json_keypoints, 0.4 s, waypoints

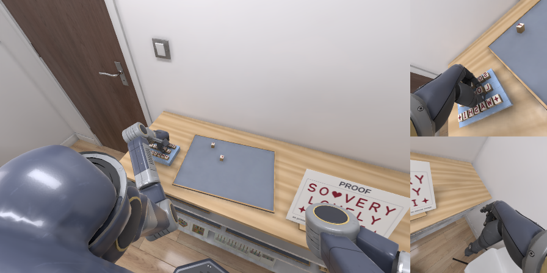R 334 -444 257, 0 0 -100, 68 -73 0, 72, tips 15 -12 123, 15 106 124, 6 44 75, -10 40 66, -22 39 60. L 436 487 54, -1 0 -100, -98 -20 0, 6, tips 15 -31 124, 16 -60 126, 7 -45 64, -10 -41 58, -22 -41 52. Base. Head 32 47. Camera 101 43 701, 58 36 -73, 53 -85 0
{"right": {"points": [334.6, -444.1, 376.7, 302.9, -410.4, 256.8, 365.6, -477.7, 256.6], "thumb": [15.1, -12.3, 123.0], "index": [15.3, 105.5, 123.8], "middle": [6.0, 43.8, 74.6], "ring": [-9.8, 40.4, 66.3], "little": [-21.7, 39.1, 60.1]}, "left": {"points": [436.6, 486.9, 174.1, 423.1, 484.6, 54.2, 448.8, 489.9, 54.1], "thumb": [14.9, -31.4, 124.3], "index": [15.5, -60.1, 125.6], "middle": [6.6, -45.0, 64.1], "ring": [-10.4, -41.4, 57.5], "little": [-21.9, -41.4, 52.5]}, "base": [0.0, 0.0, 0.000], "head": [0.560, 0.821]}

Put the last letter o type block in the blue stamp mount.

{"right": {"points": [334.4, -444.1, 376.7, 302.9, -410.6, 256.8, 365.4, -477.6, 256.6], "thumb": [14.9, -12.0, 123.1], "index": [15.6, 105.6, 124.2], "middle": [6.0, 43.9, 74.7], "ring": [-9.8, 40.6, 66.5], "little": [-21.3, 39.8, 60.8]}, "left": {"points": [436.7, 486.9, 169.4, 426.2, 485.3, 49.4, 445.7, 489.3, 49.3], "thumb": [15.9, -37.1, 122.9], "index": [16.5, -54.4, 124.1], "middle": [6.6, -45.0, 64.0], "ring": [-10.5, -41.6, 57.2], "little": [-21.3, -40.5, 53.2]}}
